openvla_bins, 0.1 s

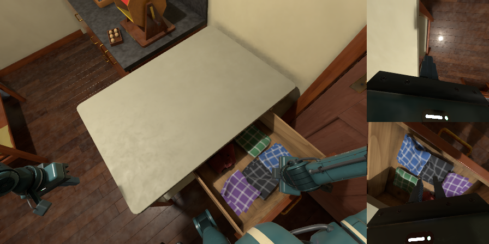R 353 192 626, 24 27 93, -13 96 -25, 26. L -353 193 555, 23 34 91, -85 53 2, 0. Base. Camera 1505, -9 -43 -90

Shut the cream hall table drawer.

134 130 125 129 127 115 60 128 128 128 128 128 128 0 128 128 128
